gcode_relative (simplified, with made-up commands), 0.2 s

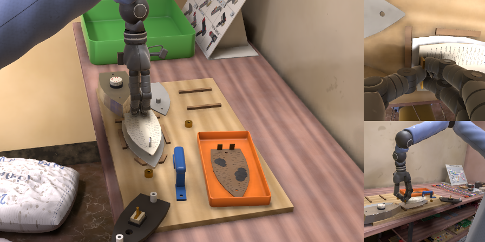R 612 -10 73, -3 -19 -98, -13 -97 20, 0, tips 0 -9 175, 15 7 178, -15 7 177. Base. Camera 220 -1218 830, 34 78 -53, 93 -38 3

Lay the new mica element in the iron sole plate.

G91 G1 X0.2 Y0.2 Z-4.7
